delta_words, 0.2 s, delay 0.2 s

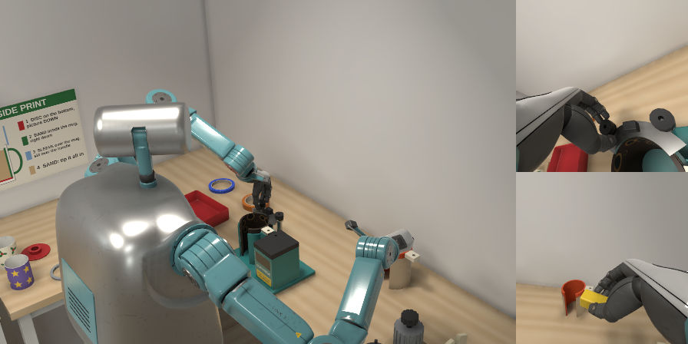R 277 930 1292, -12 76 64, 91 -17 37, 19, tips 16 29 124, 21 62 125, 4 62 125. L -42 1009 1683, -1 100 0, -41 0 -91, 31, tips 14 -22 124, 24 -68 126, 7 -69 125. Base. Camera 1172, -2 47 88, 100 5 0

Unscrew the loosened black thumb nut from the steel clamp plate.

R right 0 tipaway 0 close 15t501517495i499491497m501494498 L left 1 near 1 tipnear 1 cw 49 close 1t500499500i500498500m500500500 B500500500
